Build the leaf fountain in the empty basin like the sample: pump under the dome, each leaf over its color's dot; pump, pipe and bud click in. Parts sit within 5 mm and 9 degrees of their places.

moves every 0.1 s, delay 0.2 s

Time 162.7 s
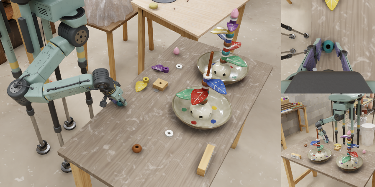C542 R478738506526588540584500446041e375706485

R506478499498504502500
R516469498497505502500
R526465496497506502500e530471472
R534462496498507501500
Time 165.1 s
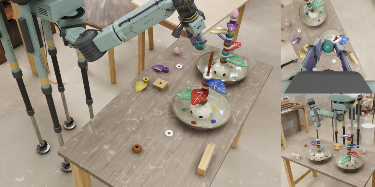C542 R565645494542587525549501413040e462638479

R517498494499502499500
R508501496
R502501498
hold
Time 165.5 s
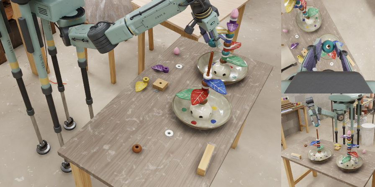C542 R573643491543587523546500411041e469636484

hold
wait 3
R499506500
R499511499
R500512499
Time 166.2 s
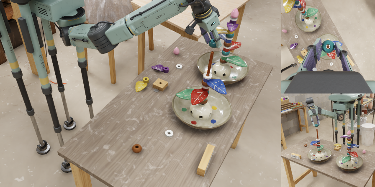C542 R573643491544587523546500411041e469637484

R500510500
R500509500
R500508500
R500508500
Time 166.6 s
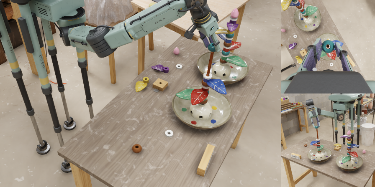C542 R573648491544587523546500411041e468640482

R499509500
R499510500e495503496
R500512500
R500518500
